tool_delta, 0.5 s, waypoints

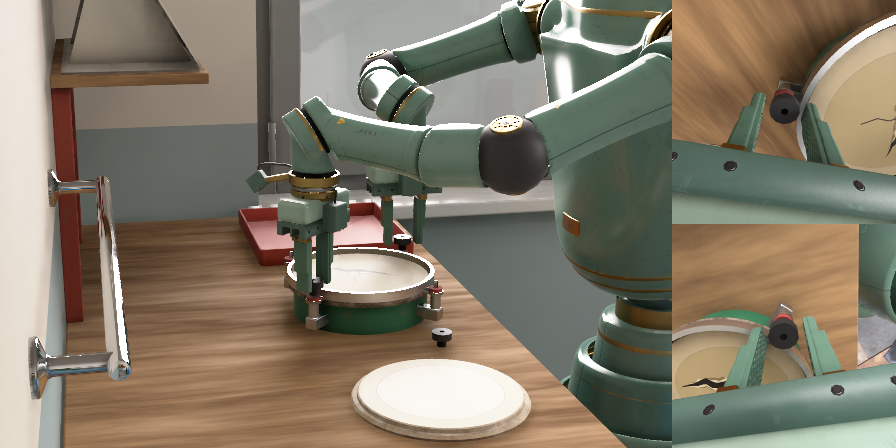R 108 499 1673, 0 100 1, 98 0 22, 37. L -28 497 1460, 0 100 0, 54 1 84, 37. Base. Camera 583, 0 28 96, 100 0 0

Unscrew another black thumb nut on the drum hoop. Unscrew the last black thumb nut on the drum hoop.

R500500500500500462489 L500500500500500463488 B500500500
